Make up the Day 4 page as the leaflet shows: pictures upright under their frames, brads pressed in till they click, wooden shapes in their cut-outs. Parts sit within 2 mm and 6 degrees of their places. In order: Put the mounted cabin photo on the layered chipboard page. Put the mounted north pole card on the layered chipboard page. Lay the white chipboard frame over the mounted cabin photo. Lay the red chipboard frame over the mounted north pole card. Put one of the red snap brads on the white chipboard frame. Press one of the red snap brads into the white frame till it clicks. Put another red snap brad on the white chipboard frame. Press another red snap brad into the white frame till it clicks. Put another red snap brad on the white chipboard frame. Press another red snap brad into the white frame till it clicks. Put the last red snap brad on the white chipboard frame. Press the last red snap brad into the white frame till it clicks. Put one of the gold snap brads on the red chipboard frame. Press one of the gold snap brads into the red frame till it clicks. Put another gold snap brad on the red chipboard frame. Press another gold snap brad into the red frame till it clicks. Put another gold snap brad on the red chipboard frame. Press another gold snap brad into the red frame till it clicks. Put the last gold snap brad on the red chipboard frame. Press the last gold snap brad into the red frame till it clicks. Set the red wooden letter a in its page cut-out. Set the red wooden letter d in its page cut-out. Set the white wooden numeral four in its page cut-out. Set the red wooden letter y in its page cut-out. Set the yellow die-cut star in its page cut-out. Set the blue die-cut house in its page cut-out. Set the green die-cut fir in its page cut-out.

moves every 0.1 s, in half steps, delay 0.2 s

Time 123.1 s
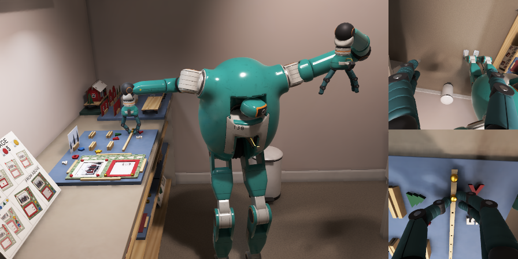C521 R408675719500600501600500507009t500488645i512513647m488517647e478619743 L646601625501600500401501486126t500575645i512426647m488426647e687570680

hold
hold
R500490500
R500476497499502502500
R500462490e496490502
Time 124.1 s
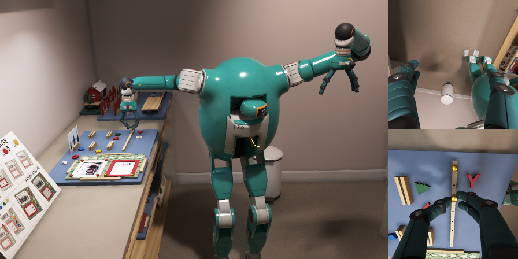C521 R407666713499600501600501506009t500489645i512513647m488517647e475616743 L646601625501600500401501486126t500575645i512426647m488426647e687570680

R492500393
R492500393498500499500
R491500391
R491502394
R492500393
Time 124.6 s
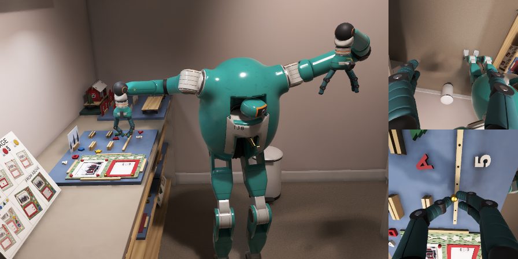C521 R405666684499600501600500507009t500489645i512513647m488517647e457620736 L646601625501600500401501486126t500575645i512426647m488426647e687570680

R491500391e423500439
R491500394e424484438
R491500394
R492500393497500500500e431482423
R492502396e439474427
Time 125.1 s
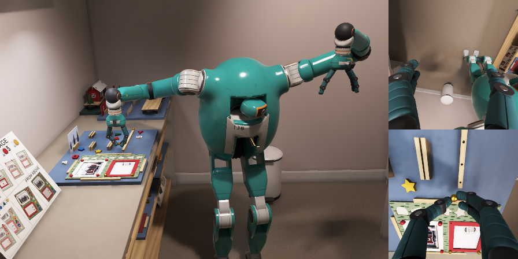C521 R402667653500600501600500506009t500489645i512513647m488517647e432620716 L646601625501600500401501486126t500575645i512426647m488426647e687570680

R495512424
R497522451
R498518477
hold
hold
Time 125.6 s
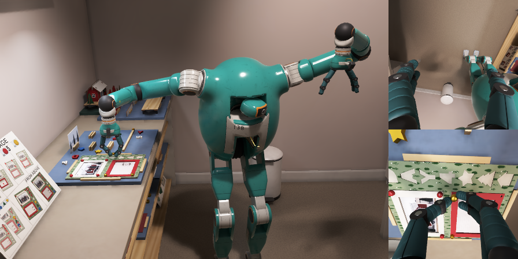C521 R400669633500600501600500506009t500489645i512513647m488517647e422617704 L646601625501600500401501486126t500575645i512426647m488426647e687570680

hold
hold
R499508502
R500518503501500498500
R502520501
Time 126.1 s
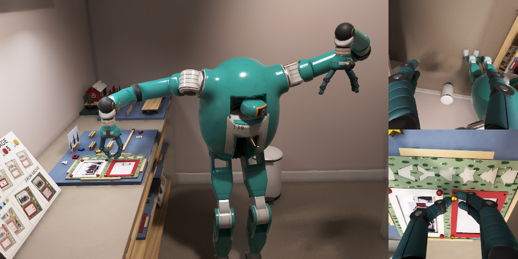C521 R400670632499600500600500506009t500489645i512513647m488517647e422618703 L646601625501600500401501486126t500575645i512426647m488426647e687570680

R500516500
hold
hold
Ri500494498
R500502500
Rt500504498i500495498
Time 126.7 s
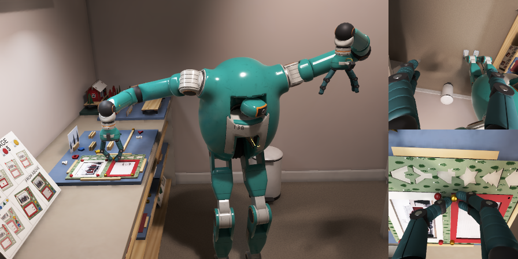C521 R400674632500600501600500506009t500489645i512513647m488517647e422619703 L646601625501600500401501486126t500575645i512426647m488426647e687570680

Rt500501499i500498499
Rt500499500i500501500m500501500
Rt500498500i500502500m500503500
Rt500497500i500503500m500504500
Rt500496500i500505500m500506500
Rt500492500i500507500m500507500
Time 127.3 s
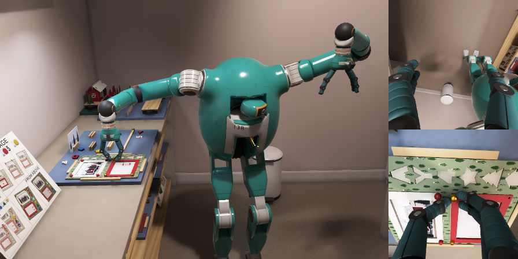C521 R400674632500600501600500506012t500487645i512514646m488518646e422619703 L646601625501600500401501486126t500575645i512426647m488426647e687570680

Ri500507500m500507500
Ri500506501m500506501
Rt500496501i500504501
R498500499t500495501m500503501
R498494499
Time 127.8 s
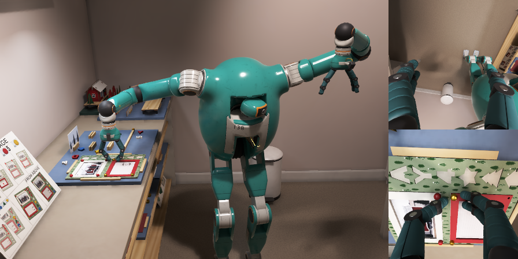C521 R400674632500600501600500506024t500482644i512521646m488525646e422619703 L646601625500600500401501486126t500575645i512426647m488426647e687570680

R500488500t500494502
R512484505i500498500m500497500
R525484507m500494500
R528492510t500501500i500497500m500494500
R525500507t500502500
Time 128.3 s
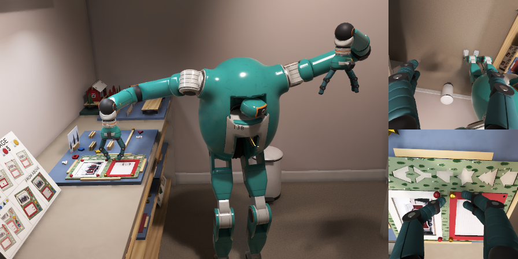C521 R402671633500600501600500506030t500476646i512522647m488525647e422618703 L646601625501600500401501486126t500575645i512426647m488426647e687570680

R515510504t500503499
R504516501
R500516500
R503516500
hold
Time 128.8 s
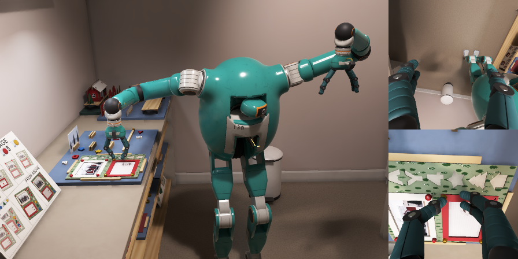C521 R406672634499600501600501506024t500479645i512520647m488521647e424619706 L646601625500600500401501486126t500575645i512426647m488426647e687570680

hold
R503492513t500501501
R502474533
R500476572
R501490612
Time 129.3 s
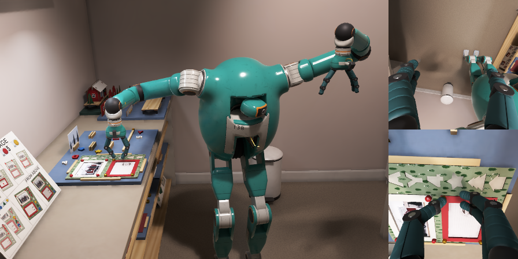C521 R406671636499600501600500506024t500479646i512520647m488520647e424618707 L646601625501600501401501486126t500575645i512426647m488426647e687570680

R502498631
R500500632
R500500632e597494580
R500500632e600518561
R500502632e597510551
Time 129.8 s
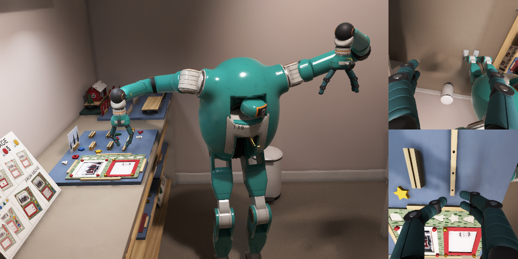C521 R407668666500600500600500506024t500479646i512520647m488520647e442614728 L646601625501600500401501486126t500575645i512426647m488426647e687570680

R500502632e591508541
R502500631e584512530
R502502631e576502524
R501500628e564500516
R502500618e551512508
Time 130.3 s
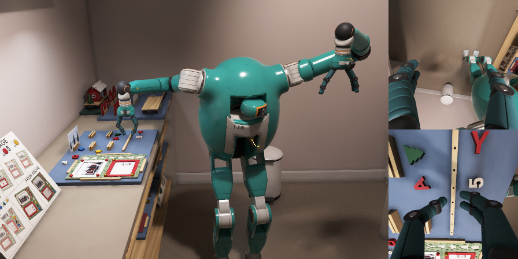C521 R407668702501600500600499506024t500479646i512520647m488520647e468617741 L646601625500600500401501486126t500575645i512426647m488426647e687570681

R503500588e533510504
R502500558
R498500537504500501500
R500500526
R500500513
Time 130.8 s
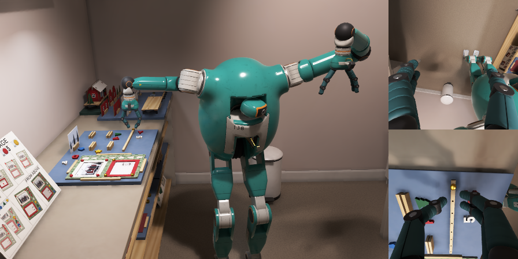C521 R408668726501600500600499506024t500479646i512520647m488520647e480618743 L646601625501600500401501486126t500575645i512426647m488426647e687570680

R500500503500500500500
hold
hold
R500514500t500501500i500499500m500499500
R500526500t500505499i500497499m500496499
R501530498t500502500i500497500m500497500
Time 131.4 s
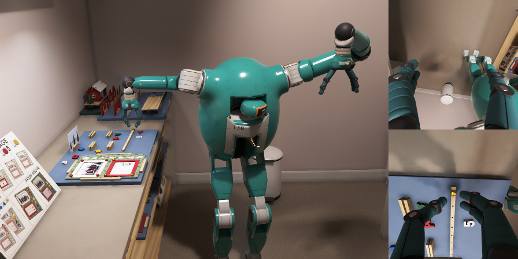C521 R408668728500600501600500506024t500479646i512520647m488520647e480617744 L646601625501600500401501486126t500575645i512426647m488426647e687570680

R500524497t500504499i500497499m500497499
R500514500t500499500i500499500m500499500
R500506500
Rt500499500
hold
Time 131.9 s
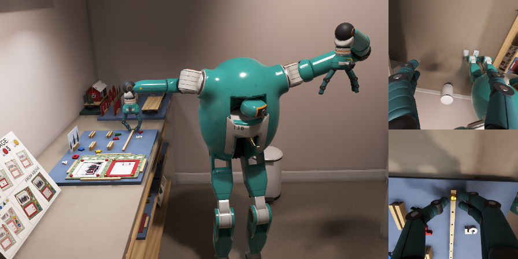C521 R408674728500600501600500506017t500483645i512517646m488517646e481620743 L646601625501600500401501486126t500575645i512426647m488426647e687570680

Rt500503501i500497500
Rt500507499i500493498
Rt500507498
Rt500508497i500493497
Rt500508497i500494497
Rt500507498
hold
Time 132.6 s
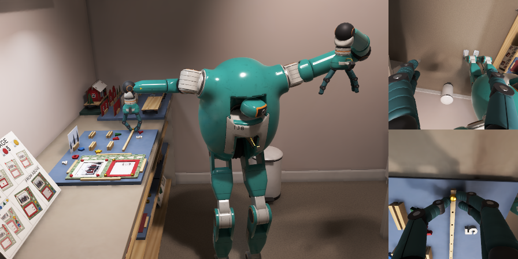C521 R408674728500600501600500506010t500487644i512513645m488517646e481620743 L646601625501600500401501486126t500575645i512426647m488426647e687570680

Rt500505499i500493498
hold
hold
hold
R500490500
R501476498
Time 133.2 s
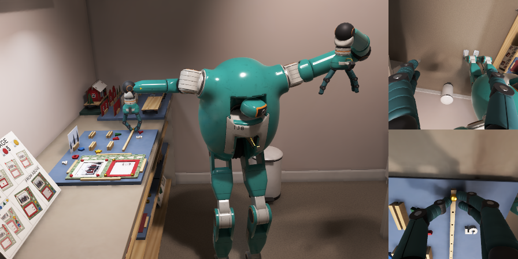C521 R408674728500600501600500506009t500489645i512513645m488517646e481620743 L646601625501600500401501486126t500575645i512426647m488426647e687570680

R502462491
R506456477e495488503
R513472443
R519492410
R522500397
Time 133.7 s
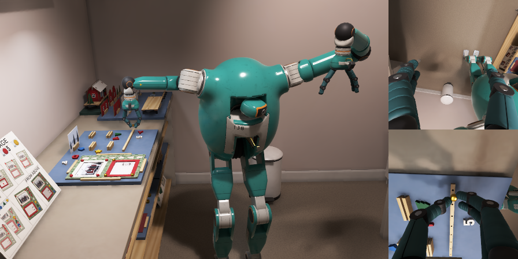C521 R408667726500600501600500506009t500489645i512513645m488517646e480617744 L646601625501600500401501486126t500575645i512426647m488426647e687570680

R524500395498500499500
R524500395e461522484
R524502395e455528479
R524502395
R524500395
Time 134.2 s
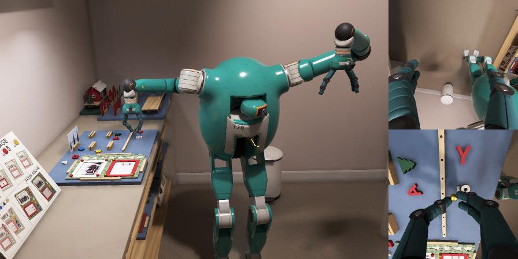C521 R414666700500600501600500506009t500489645i512513645m488517646e474621742 L646601625501600500401501486126t500575645i512426647m488426647e687570680

R522500394e429504473
R524500395e420492465
R524500395e416496457
R524500395e409486446
R522500394e407482440
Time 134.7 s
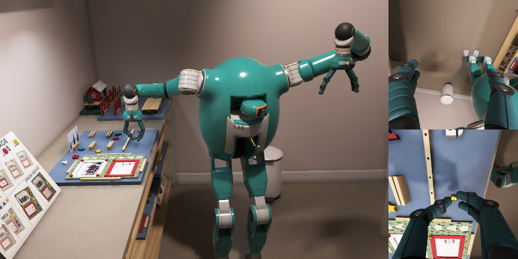C521 R421666669500600502600500507009t500489645i512513645m488517646e451623732 L646601625501600500401501486126t500575645i512426647m488426647e687570680

R524500395e408474432
R524500395e414484419
R523502400498500499500e422480413
R518512424e445478432
R511522452e469488456
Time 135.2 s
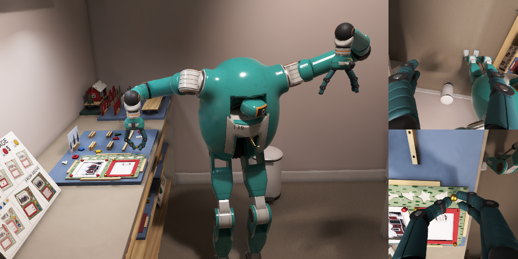C521 R426667643500600502600500507009t500489645i512513645m488517646e431619716 L646601625501600500401501486126t500575645i512426647m488426647e687570680

R505518478e488500483
hold
hold
hold
R498510499
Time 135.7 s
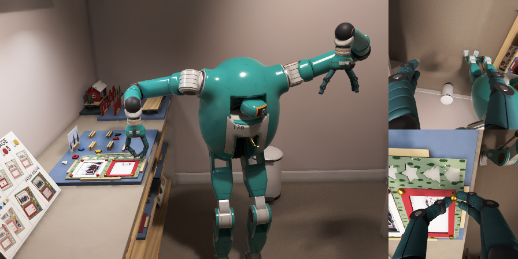C521 R429670631500600501600500506009t500489645i512513645m488517646e423616705 L646601625501600500401501486126t500575645i512426647m488426647e687570680

R497518500
R497520500
R500516500497500500500
hold
R500502500
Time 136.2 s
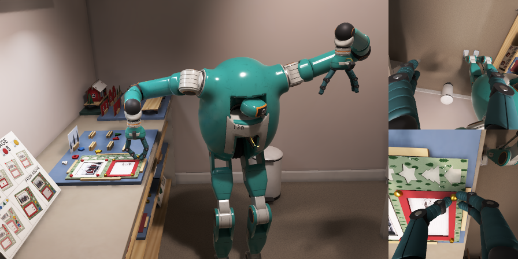C521 R428673631500600501600500507009t500489645i512513645m488517646e423617705 L646601625501600500401501486126t500575645i512426647m488426647e687570680

hold
hold
Rt500502499i500496499
Rt500499500i500499500
Rt500498500i500501500m500502500
Rt500497500i500503500m500503500
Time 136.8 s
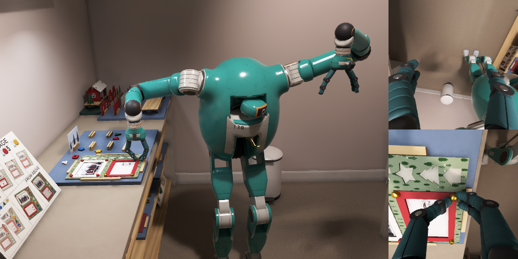C521 R429674631500600500600500507009t500489645i512514646m488517646e424618706 L646601625501600500401501486126t500575645i512426647m488426647e687570680

Rt500496500i500504500m500505500
Rt500492500i500505500
Rt500491500m500501500
Rt500491501i500502500m500499500
R500496500t500493501
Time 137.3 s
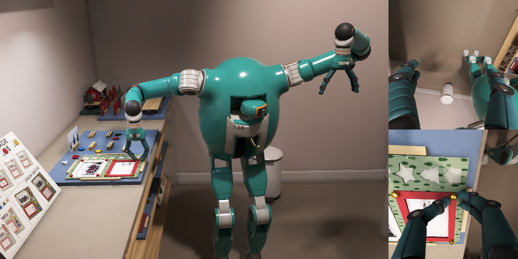C521 R429674631500600500600500507017t500485645i512518646m488521646e424618706 L646601625501600500401501486126t500575645i512426647m488426647e687570680

R500490500
R506486502t500500501
R518484507t500503500
R526488509
R528494510
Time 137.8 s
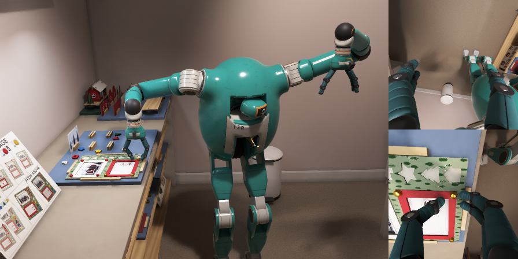C521 R429672632500600500600500507027t500476646i512520646m488520646e424617706 L646601625501600500401501486126t500575645i512426647m488426647e687570680

R521504506
R510514503
R503516500
R500516500
R500516500
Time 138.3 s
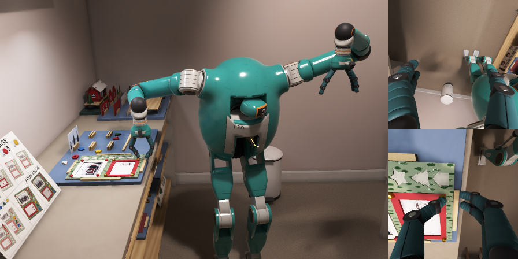C521 R434672633500600500600500506024t500479645i512520646m488520646e424618707 L646601625501600500401501486126t500575645i512426647m488426647e687570680

hold
hold
R503498500t500498502
R503484500
R500474500
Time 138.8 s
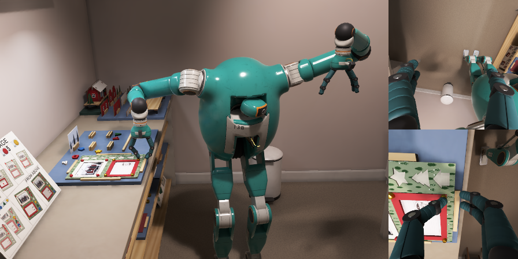C521 R434672633499600500600501507024t500479645i512520646m488520646e424618707 L646601625500600501401501486126t500575645i512426647m488426647e687570680

R500472500
R500482500t500501499
hold
hold
hold
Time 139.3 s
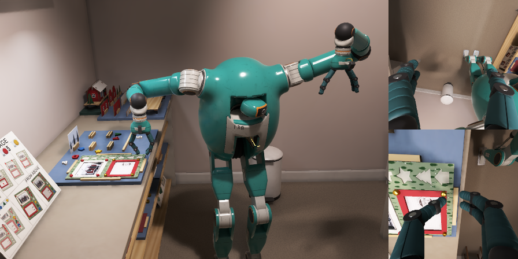C521 R434667633500600500600500507024t500479645i512520646m488520646e424616707 L646601625501600500401501486126t500575645i512426647m488426647e687570680

hold
Rt500492503i500508503m500508503
Rt500475506i500525505m500525505
Rt500458503i500543503m500540503
Rt500454497i500545498m500541498
Rt500469495i500532495m500532495
Rt500483495
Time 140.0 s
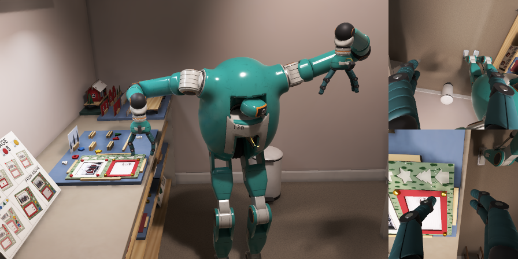C521 R434667633500600500600500507084t500449651i512550652m488549652e424616707 L646601625501600500401501486126t500575645i512426647m488426647e687570680

hold
hold
R489500517500498500500t500504500i500496500m500497500
R479500532500496500500t500513500i500488500m500488500
R474500538500494500500
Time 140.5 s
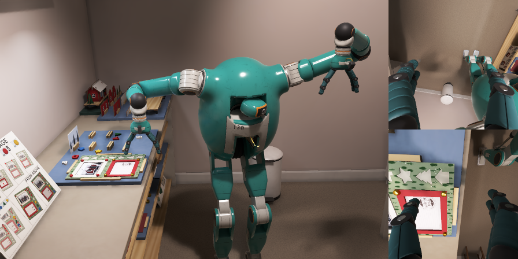C521 R434667634500600500600500507126t500425645i512573647m488573647e424616707 L646601625501600500401501486126t500575645i512426647m488426647e687570680

R474500538500494500500t500511499i500489499m500490499
R474500538500494500500t500507500i500489500m500490500
R474500538t500506500i500489500m500489500
R474500538502496501500t500505500i500488500m500488500
R474502538502494501500t500506500i500489497m500489499
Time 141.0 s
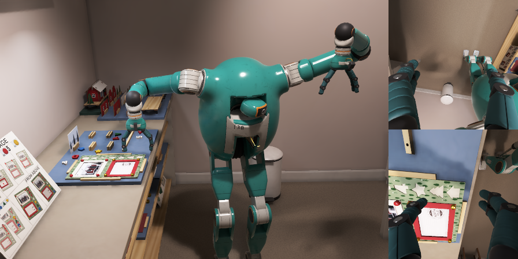C521 R427667644501600500599499512098t500441646i512555647m488557647e431614717 L646601625501600500401501486126t500575645i512426647m488426647e687570680

R474500538500494500500t500507500i500488493m500489494
R474500538500494500500t500508500i500487487m500488489
R474500538t500509498i500488486m500487485
R474500538500496500500t500509495i500489491m500489489e528508520
R474500538500494500500t500509492i500497496m500491494e529522516
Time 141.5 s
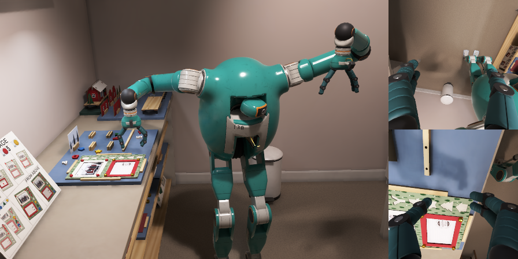C521 R420667654501600500599499517068t500451646i512535637m488537639e438612726 L646601625501600500401501486126t500575645i512426647m488426647e687570680

R475502539500494500500t500510488i500497499m500497498e529514518
R474502538500494500500t500512488i500497499m500497499e523502516
R474500538t500510492m500498500
R474500538502496501500t500506498i500499500m500499500
R475500537502494501500t500496505i500498500m500497500
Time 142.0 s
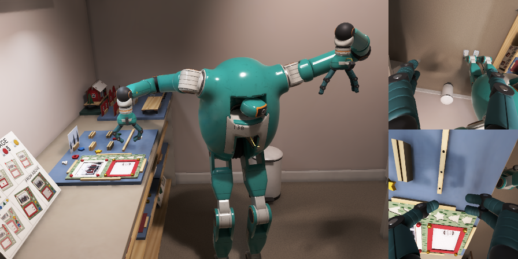C521 R414667664501600500598499522042t500468631i512527631m488527630e446614731 L646601625501600500401501486126t500575645i512426647m488426647e687570680

R474500538500494500500t500494503i500499500m500499500
R474500538500494500500t500500498e518514507
R474500538m500501500e517526504
R475500537500496500500t500504497e515516504
R475502537500494500500e511500506
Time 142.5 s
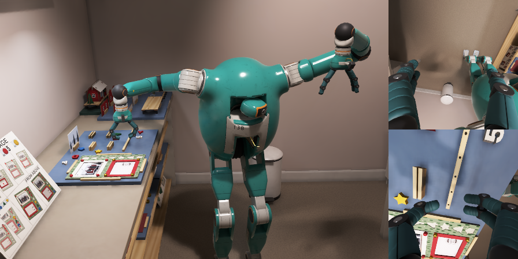C521 R407667675501600500596499526040t500468632i512526630m488525630e450613734 L646601625501600501401501486126t500575645i512426647m488426647e687570680

R474500538502494501500t500503499e508494506
R474500538502496501500t500503500
R474500538500496500500
R474500538500494500500
R475500539500494500500
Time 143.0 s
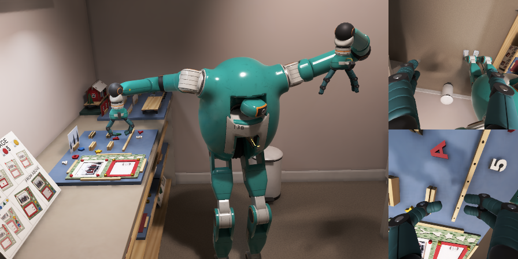C521 R400667685501600500595499531036t500473629i512526630m488526630e453615736 L646601625500600500401501486126t500575645i512426647m488426647e687570680

R477500538502494501500
R474500538
R472500537500496500500
R475502537500494500500
R475504537500494500500
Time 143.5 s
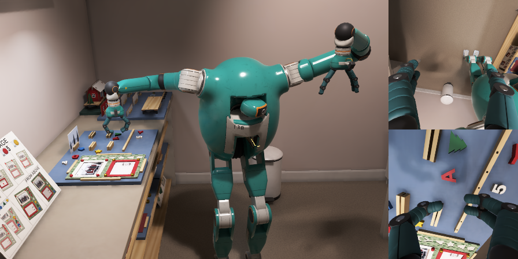C521 R393667695501600501594499535035t500473630i512526630m488526631e454612737 L646601625500600500401501486126t500575645i512426647m488426647e687570680

R478510533500496500500e500510497
R485522521e501530493
R495532509e505544491
R499524502e501528493
Re500510497
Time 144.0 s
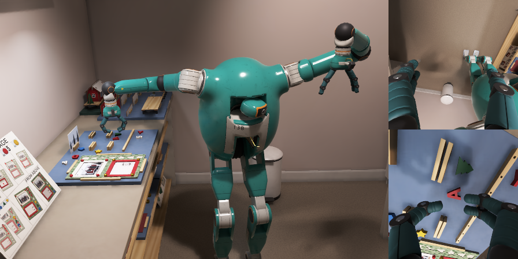C521 R388670703502600500592498539035t500473630i512526630m488526631e454614736 L646601625501600500401501486126t500575645i512426647m488426647e687570680

hold
hold
hold
R503516500502496501500
R506532499503494500500
R506534499
